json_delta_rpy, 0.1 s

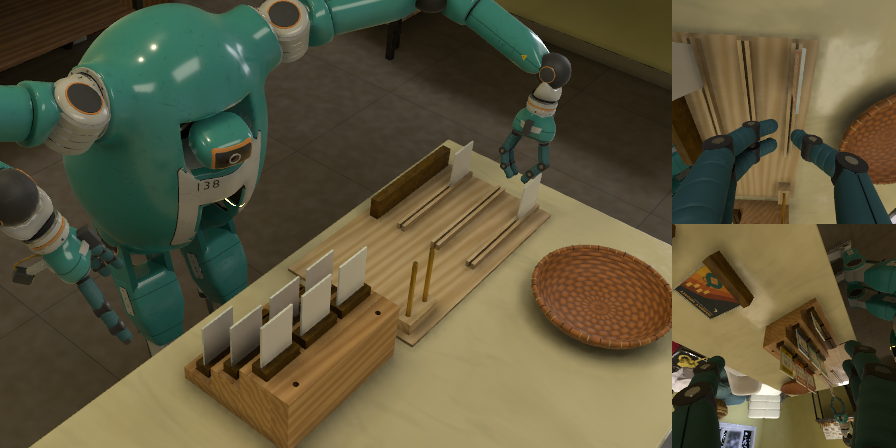R 379 -391 1095, 22 42 -88, -89 45 -1, 126, tips 0 -75 146, 12 74 147, -12 74 147. L 450 551 901, 1 -20 -98, 100 10 -1, 14, tips 0 16 146, 12 -15 147, -12 -15 146. Base. Camera 1231 -852 2025, -52 56 -64, 70 71 5

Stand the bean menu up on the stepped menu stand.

{"left": {"position": {"x": 2.6, "y": 12.8, "z": -3.4}, "rotation": {"roll": 0.0, "pitch": -0.2, "yaw": 0.0}}}
